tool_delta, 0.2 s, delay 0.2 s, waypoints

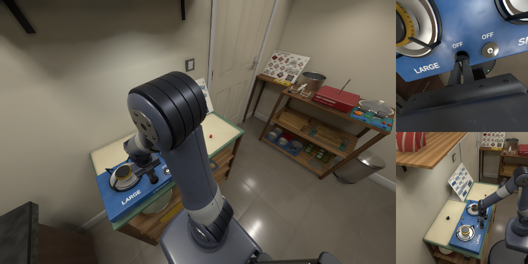R -224 601 305, 0 100 0, 76 0 65, 9. Base. Camera 729, 0 71 71, 100 0 0

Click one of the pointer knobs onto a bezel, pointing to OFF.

R501500500500500501491 B500500500
